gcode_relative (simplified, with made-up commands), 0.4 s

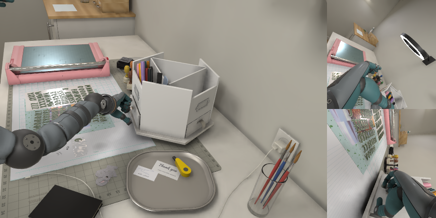R 645 -369 59, 46 -54 -71, 79 61 5, 22, tips 16 21 107, 17 72 107, 6 44 74, -10 40 66, -22 39 59. L 472 -96 472, 56 -82 -16, -81 -57 10, 96, tips 15 12 123, 21 -106 124, 4 -106 125, -13 -107 122, -28 -104 102. Camera -56 -708 619, 80 24 -55, 34 -94 9

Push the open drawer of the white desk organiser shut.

T1 G91 G1 X2.7 Y-3.1 Z0.0 A0.0 B0.0 C0.0 S23.1
T2 G91 G1 X0.0 Y0.1 Z0.0
